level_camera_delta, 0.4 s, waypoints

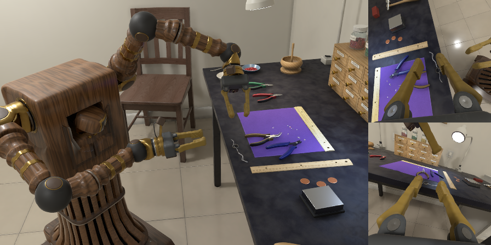R 13 627 975, 98 -8 15, 15 0 -99, 33. L 141 549 994, 5 68 -73, -100 0 -7, 30. Camera 1434, -3 50 86, 100 6 0

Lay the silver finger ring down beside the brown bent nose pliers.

R500500500 L499486512500500500500
